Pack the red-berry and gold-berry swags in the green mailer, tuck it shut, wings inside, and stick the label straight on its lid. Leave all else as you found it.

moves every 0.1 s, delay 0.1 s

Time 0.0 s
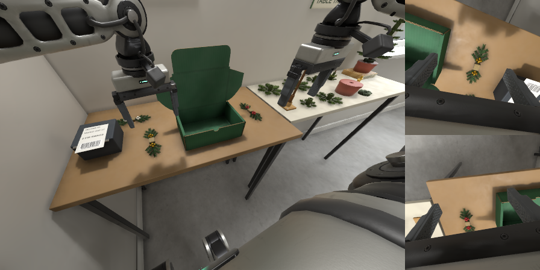C545 R566545333500600500410500456110e616508284 L467556324500600500410500456110e418506271 E474545

hold
B500500498
B500500494
B501500488
B502500481
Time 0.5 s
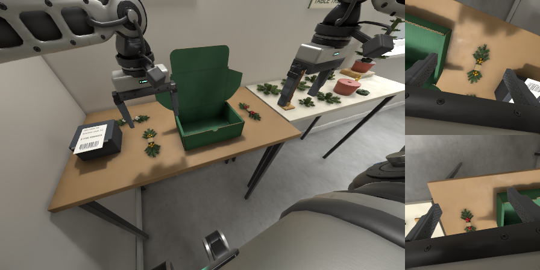C545 R566545333500600500410500456110e615508285 L467556324500600500410500456110e418506271 E474545

B502500474
R501500500 B502500468
L501500500 B502500462
B503500457
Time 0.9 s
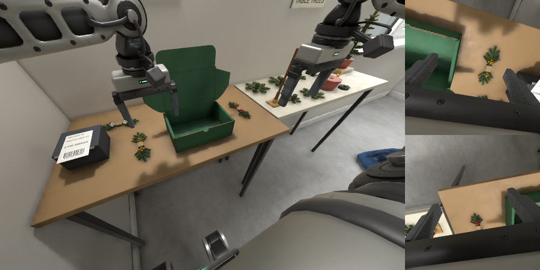C545 R566546333500600500410500456110e615508286 L467556324500600500410500456110e417506270 E474545

B504500451
B504500446
B504500441
R501500499 L501500500 B504499437
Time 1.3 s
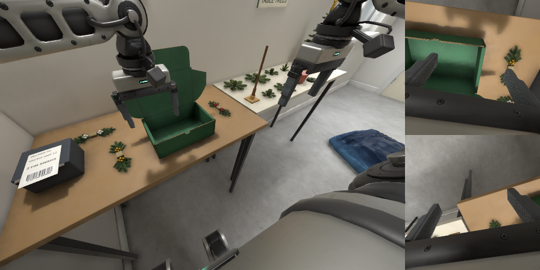C545 R566545333500600500410500456110e615508286 L467556324500600500410500456110e417506269 E474545

B505499433
B505500429
B505500425
B506500423
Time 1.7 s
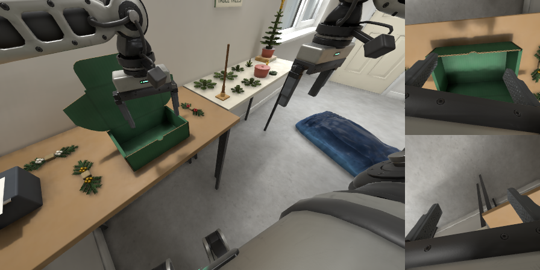C545 R566545333500600500410500456110e614508287 L468556324500600500410500456110e417506269 E474545

B506500420
B506499418
B506499417
B506499416
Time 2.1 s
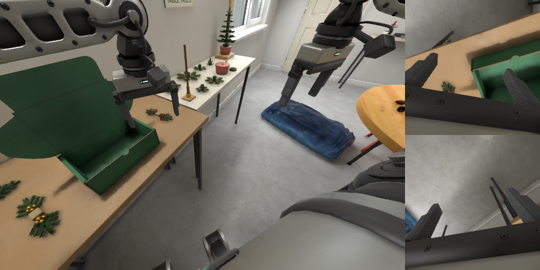C545 R566545333500600500410500456110e614508287 L468556324500600500410500456110e417506269 E474545

B506500415
B506500415
B506500415
B506499416
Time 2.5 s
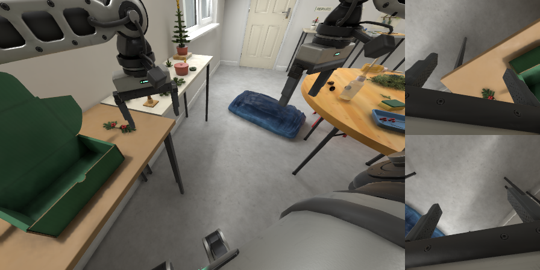C545 R566545333500600500410500456110e614508287 L468556324500600500410500456110e417506268 E474545

B505499418
B505499420
B505500422
B506500424
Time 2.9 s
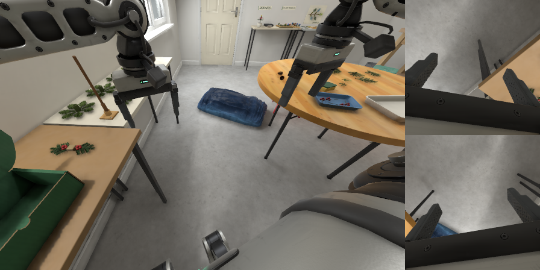C545 R566545333500600500410500456110e614508287 L468556324500600500410500456110e417506269 E474545

B505500427
B505500431
B505500436
B504500440
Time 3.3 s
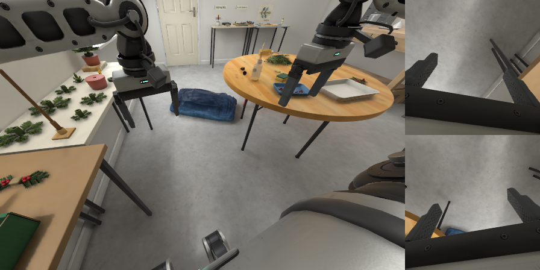C545 R566545333500600500410500456110e614508286 L468556324500600500410500456110e417506269 E474545

B504499445
B504499450
B503500455
R499500500 L499500500 B502500461
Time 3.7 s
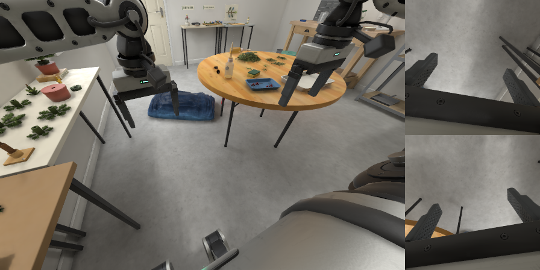C545 R566546333500600500410500456110e615508286 L468556324500600500410500456110e417506270 E474545

B502500467
B502500473
B502500479
B501500485
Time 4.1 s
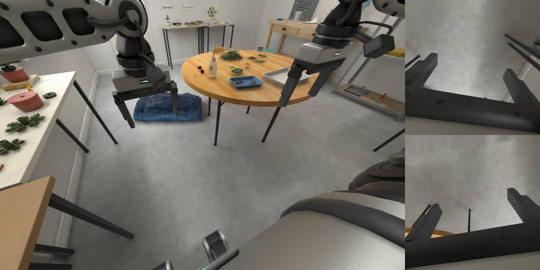C545 R566546333500600500410500456110e615508285 L467556324500600500410500456110e418506271 E474545

R499500501 L499500500 B501500491
B502500497
B510500500
B522500501
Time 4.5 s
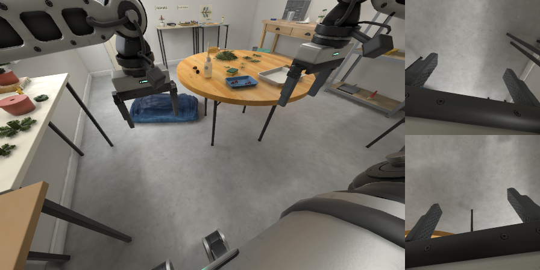C545 R566545334500600500410500456110e616508284 L467556324500600500410500456110e418506271 E474545

B535500500
B546500500
B555500500
B561500500
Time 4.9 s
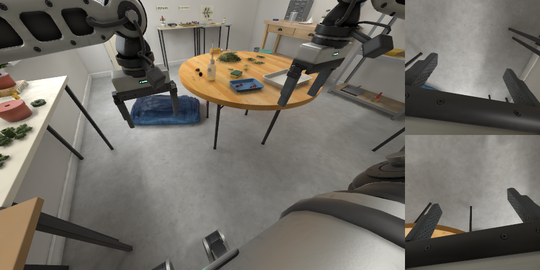C545 R566545334500600500410500456110e617508282 L467556324500600500410500456110e419506269 E474545

B563500499
L500500500 B563500499
B560500500
B554500500
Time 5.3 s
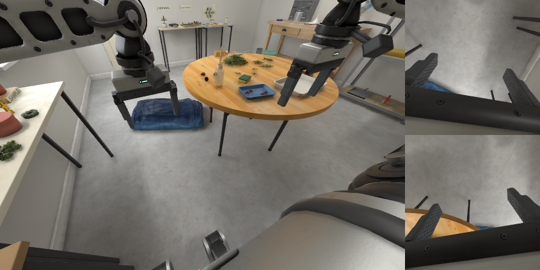C545 R566546334500600500410500456110e617508281 L467556324500600500410500456110e419506268 E474545

B546500500
B536500500
B524500500
B510500500
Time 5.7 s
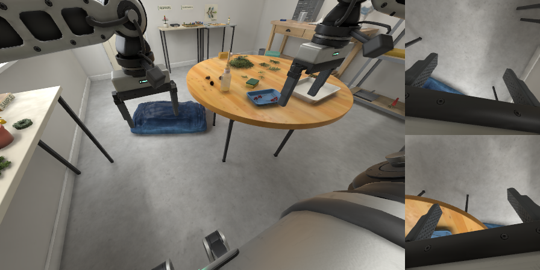C545 R566546333500600500410500456110e616508283 L467556324500600500410500456110e419506270 E474545

B501500502
B498500507
B499500514
B500500521
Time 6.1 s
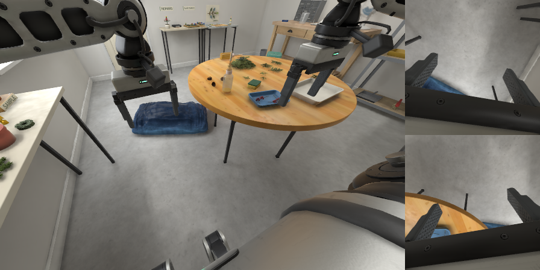C545 R566545334500600500410500456110e616508284 L467556324500600500410500456110e418506272 E474545

B500500526
B499500532
R499500500 L499500500 B499500538
B499500544
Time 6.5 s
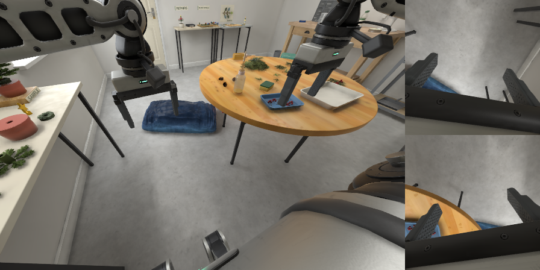C545 R566546334500600500410500456110e617508283 L467556324500600500410500456110e418506273 E474545

B498500549
L500500499 B498500553
L500500499 B498500558
B498500563
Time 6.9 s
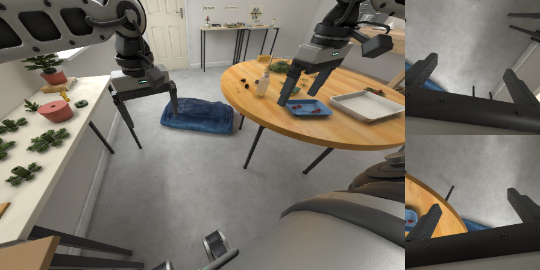C545 R565546334500600500410500456110e617508282 L467556323500600500410500456110e419506273 E474545

B497500567
B497500571
R499500500 B497500574
R499500501 B497499577
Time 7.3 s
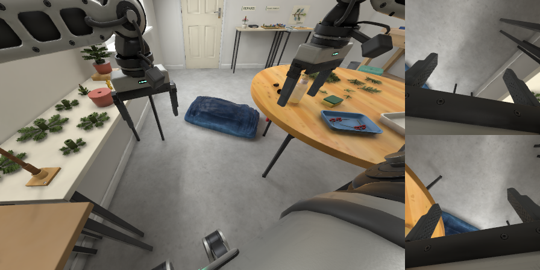C545 R565546334500600500410500456110e617508282 L467556324500600500410500456110e419506274 E474545

B497499579
B497500581
B496500583
L499500500 B496500585
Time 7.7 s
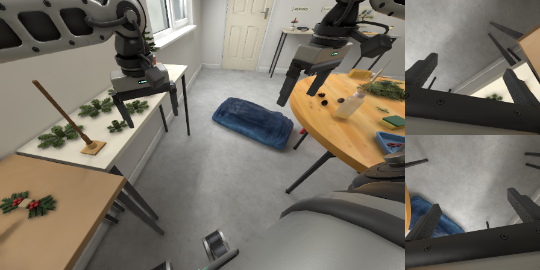C545 R565546334500600500410500456110e617508282 L467556323500600500410500456110e419506274 E474545

B497500585
B497500585
B497500585
B496499584
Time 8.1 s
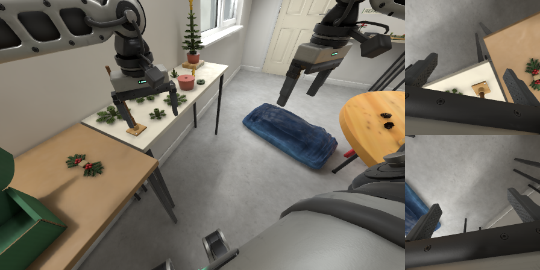C545 R565546334500600500410500456110e617508281 L467556324500600500410500456110e419506274 E474545

B496499583
B497500582
B497500580
B497500577
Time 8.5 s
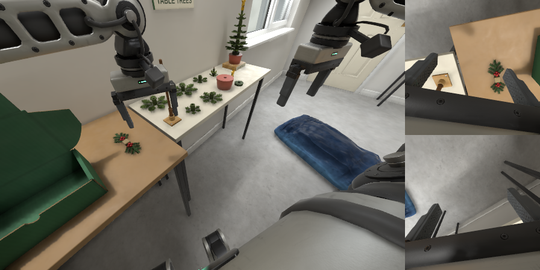C545 R565546334500600500410500456110e617508282 L467556324500600500410500456110e419506274 E474545

B497500574
B498500570
L500500500 B498500567
B497500563
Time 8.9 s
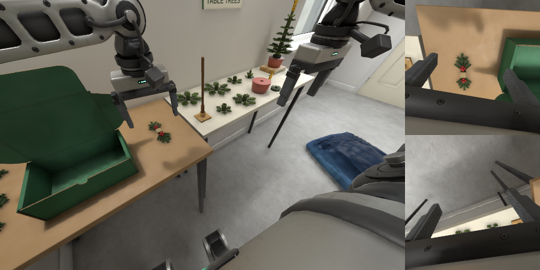C545 R565546334500600500410500456110e617508282 L467556324500600500410500456110e419506273 E474545

B497500558
B498499553
R501500500 B498499549
B498500544
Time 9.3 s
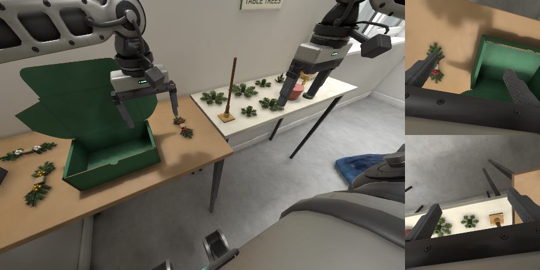C545 R565546334500600500410500456110e617508283 L467556323500600500410500456110e418506273 E474545

B499500538
B499500532
L501500501 B499500526
L501500500 B499500520
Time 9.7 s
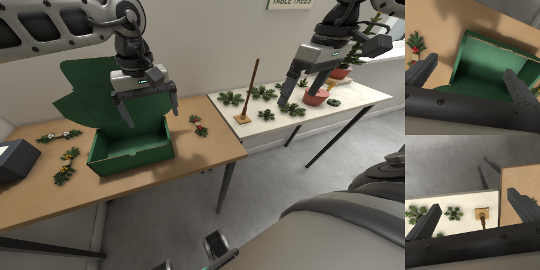C545 R566546334500600500410500456110e616508284 L467556323500600500410500456110e418506272 E474545

B499500513
R501500500 L501500500 B500500507
R501500499
hold
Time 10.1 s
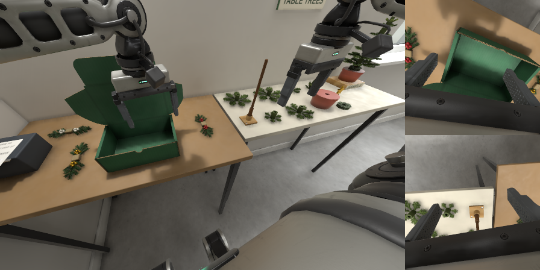C545 R566545334500600500410500456110e616508284 L467556324500600500410500456110e418506271 E474545

hold
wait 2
R500499500 L500499500
R500493500e500493500 L500493500e500493500
R500485500e500485500 L500485500e500485500
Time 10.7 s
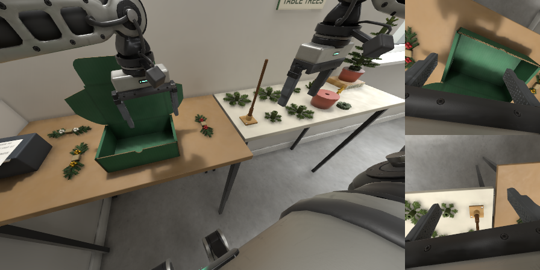C545 R566545333500600500410500456110e616508284 L467556323500600500410500456110e418506271 E474545

R500479500e500479500 L500478500e500479500
R500475500e499477501 L500474500e501477500
R500475500e499477501 L500475500e501477500
R500477500e500478500 L500478500e500478500
